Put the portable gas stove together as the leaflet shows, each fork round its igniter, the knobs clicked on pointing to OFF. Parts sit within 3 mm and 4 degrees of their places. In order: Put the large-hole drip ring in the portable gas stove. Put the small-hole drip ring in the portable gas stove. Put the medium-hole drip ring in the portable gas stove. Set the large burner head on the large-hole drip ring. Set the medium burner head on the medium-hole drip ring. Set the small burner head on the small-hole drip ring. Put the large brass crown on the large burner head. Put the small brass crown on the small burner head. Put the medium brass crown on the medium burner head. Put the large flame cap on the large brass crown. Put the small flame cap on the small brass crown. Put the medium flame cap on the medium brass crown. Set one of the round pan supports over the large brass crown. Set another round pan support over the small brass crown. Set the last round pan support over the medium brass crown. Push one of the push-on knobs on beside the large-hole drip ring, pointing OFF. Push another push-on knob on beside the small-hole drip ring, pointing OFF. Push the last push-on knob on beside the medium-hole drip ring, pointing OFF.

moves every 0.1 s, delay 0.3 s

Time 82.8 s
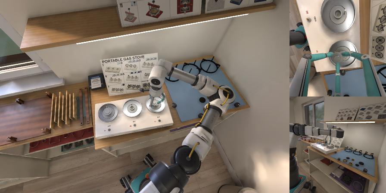C560 R514706357501600499544500590032t500477698i519511699m481511698e598653339 E461560

R446495497501479500500e451498521
R450496497500480501500e453498517
R459496498500484501500e463498512
R470497497500488501500e475499507
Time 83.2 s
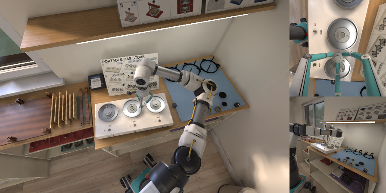C560 R495705357500600499519500598032t500477698i519511699m481511698e580654350 E461560

R483497498
R493498498501497501500
hold
hold
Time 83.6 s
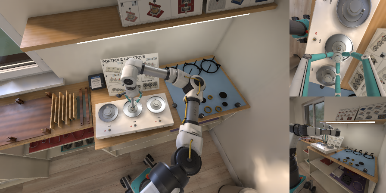C560 R481703356501600499499501600032t500477698i519511699m481511698e566652355 E461560

R500498498500500500500
R500498498
R499504498
R497515497500501500500
R496524496
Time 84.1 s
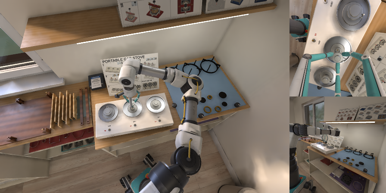C560 R478704357500600500496500600032t500477698i519511699m481511698e564653356 E461560

R497527496
R498524497500501500500
R500519497
R500515498
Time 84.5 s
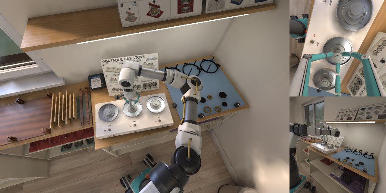C560 R477709356500600499497501600032t500477698i519511699m481511698e564654356 E461560

R500513498
R500510498
hold
hold
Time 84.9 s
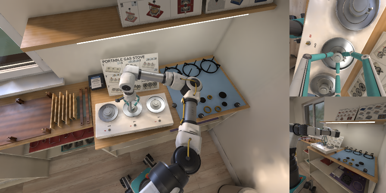C560 R477716356500600499497501600032t500477698i519511699m481511698e565657356 E461560

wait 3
R500499499
hold
hold
Rt500507498i490494497m510494497
Rt500501500i500500501m500500501
Rt500499500i501501500m499501500
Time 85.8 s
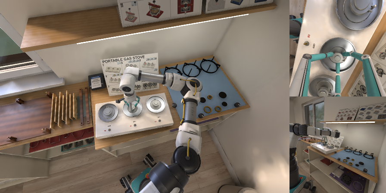C560 R477719356500600499497501600033t500476698i520511699m480512699e565658355 E461560

Rt500499500i501501500m499501500
Rt500498499i501501499m499501499
Rt500498500i502501500m498501500
Rt500498500
Ri503502500m498501500
R500492498t500499500m498501500
R500481498t500498501i502501500
R507471499501504500500t500493501i506503501m494503501
R520467499500512499500t500489501i510505501m490505501
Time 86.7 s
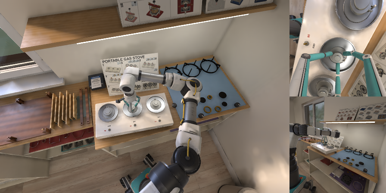C560 R477719356500600499498501600041t500473698i524514699m477514699e565658355 E461560

R538473499500518499500
R554483500500521500500m495503500
R564494500500521500500
R569499500500521500500
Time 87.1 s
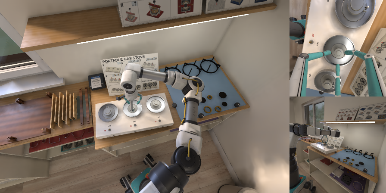C560 R481710356500600500505500600060t500463700i531518700m469518700e567656355 E461560

R569501500500520499500
R569501499500520499500
R570502499500521499500
R570502499500521499500
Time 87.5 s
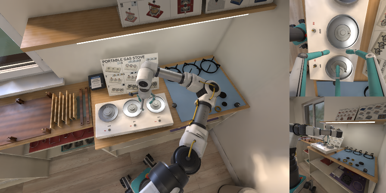C560 R502708356500600500530500595065t500461700i534519700m466520700e586655347 E461560

R570503500500521499500e555495446
R569504500500521500500e549496443
R569507500500521500500e544498441
R569508500500521500500
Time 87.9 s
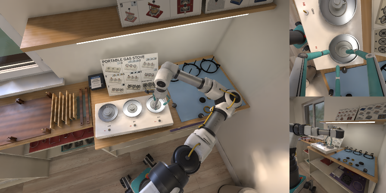C560 R526709356500600500552500585065t500461700i534519700m466520700e607653332 E461560

R569510499500520499500
R568511500500520499500
R568512500500521499500
R568513500500521500500e520498447
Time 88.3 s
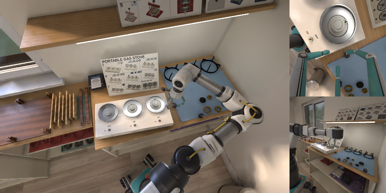C560 R550711357500600500571500570065t500461700i534519700m466520700e623652312 E461560

R568514500500521500500e516500451
R568514500501521500500e512501455
R568514500501521499500e509500460
R568514499500521499500e507500465
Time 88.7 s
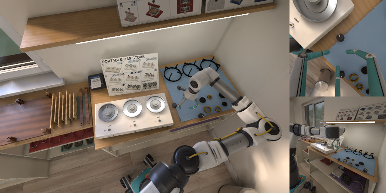C560 R573716357500600499586500550065t500461700i534519700m466520700e631650292 E461560

R568514499500520499500e505501471
R568514500500520499500e504502475
R563513500501519499500e502503481
R553511500501516499500
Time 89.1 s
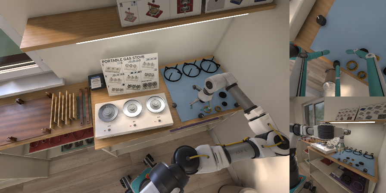C560 R593720357500600499595500530065t500461700i534519700m466520700e635650278 E461560

R538508499501512499500
R521504499
hold
hold
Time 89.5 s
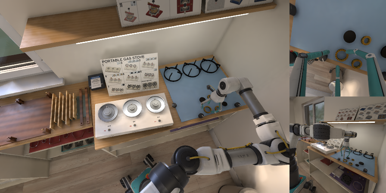C560 R617726357500600499600500507065t500461700i534519700m466520700e635650270 E461560

hold
hold
hold
hold
R498498500
